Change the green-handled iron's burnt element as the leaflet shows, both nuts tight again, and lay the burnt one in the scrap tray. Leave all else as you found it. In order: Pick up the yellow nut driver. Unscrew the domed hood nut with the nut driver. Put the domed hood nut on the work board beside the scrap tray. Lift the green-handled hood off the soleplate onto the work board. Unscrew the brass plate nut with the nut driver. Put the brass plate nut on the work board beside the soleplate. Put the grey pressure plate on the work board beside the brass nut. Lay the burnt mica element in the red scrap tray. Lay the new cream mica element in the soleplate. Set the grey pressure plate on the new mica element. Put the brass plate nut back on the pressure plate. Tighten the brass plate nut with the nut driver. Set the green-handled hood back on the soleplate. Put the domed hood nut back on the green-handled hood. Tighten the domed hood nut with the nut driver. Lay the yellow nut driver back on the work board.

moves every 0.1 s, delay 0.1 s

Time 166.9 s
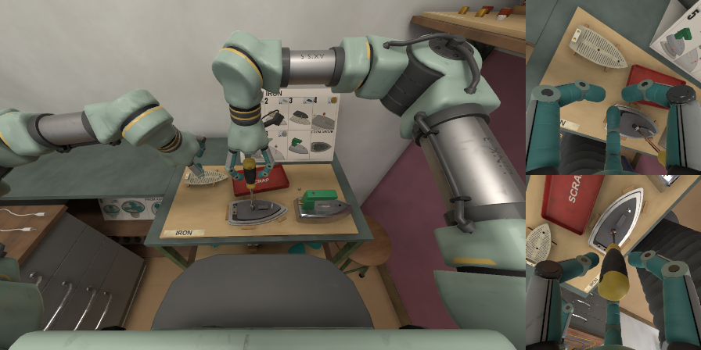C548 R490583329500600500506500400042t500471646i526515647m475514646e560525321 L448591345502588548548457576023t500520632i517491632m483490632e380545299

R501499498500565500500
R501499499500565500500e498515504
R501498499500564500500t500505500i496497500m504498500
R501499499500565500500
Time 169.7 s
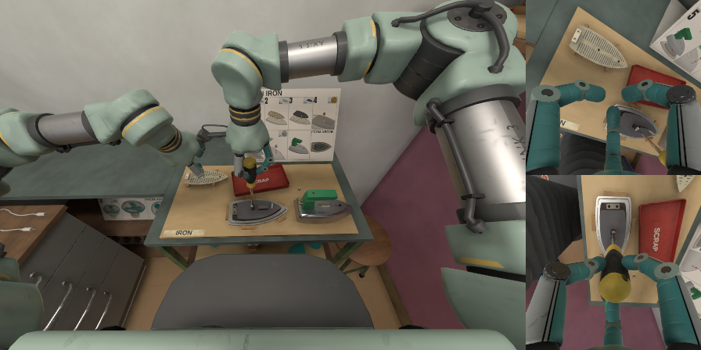C548 R490583329500600500533500594024t500481645i518510646m481510645e559516318 L448591345502588548548457577023t500520632i517491632m483490632e380545299

R501498499500446500500t500499500i501501500m499501500
R501499499500468500500t500498500i502501500m498501500
R501499499500487500500t500497500i502501500m498501500
Rt500494500i504503500m496503500
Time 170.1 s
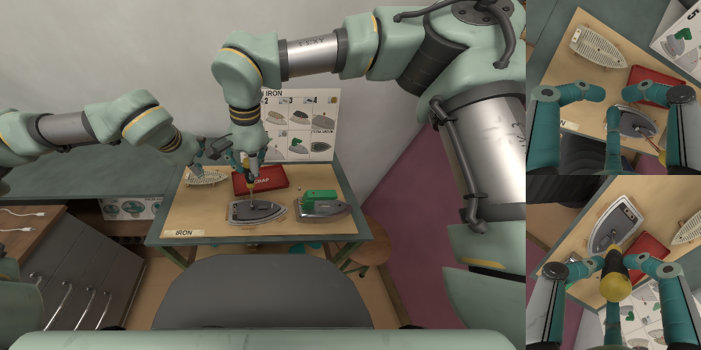C548 R490583329500600500467500594030t500479646i520511646m479511646e559515317 L448591345502588548548457576023t500520632i517491632m483490632e380545299

Rt500494500i504503500m496503500
Rt500495501
Rm499501501
R501499498500515500500
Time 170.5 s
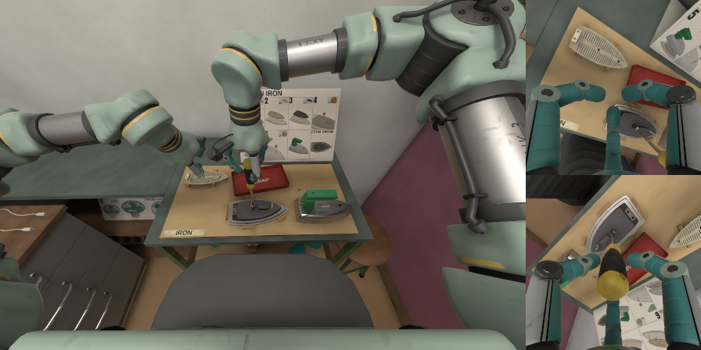C548 R490583329500600500464500593040t500472646i524514646m475514646e559515317 L448591345502588548548457577023t500520632i517491632m483490632e380545299

R501499498500537500500i501500500
R501499498500555500500
R502499499500563500500
R502499499500565500500e502509504
